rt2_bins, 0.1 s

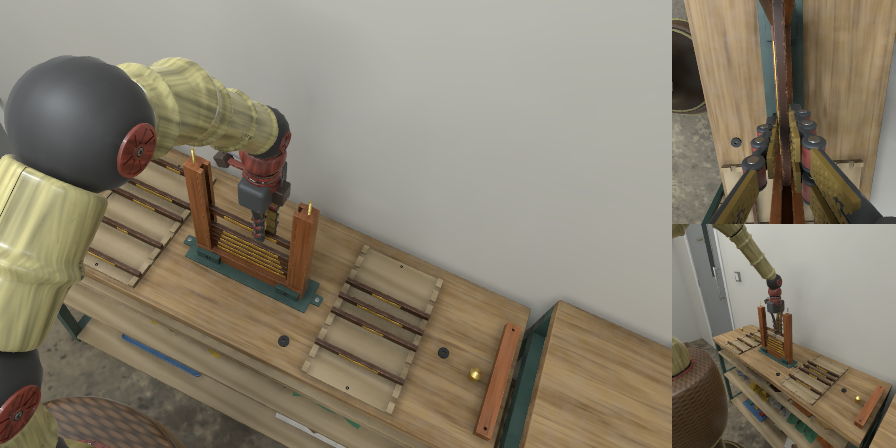R 581 4 190, 0 0 -100, 100 1 0, 10. Base. Camera 72 -278 1103, 54 15 -83, 42 -90 12

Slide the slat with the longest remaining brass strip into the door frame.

0 128 128 119 128 128 128 254 128 128 128
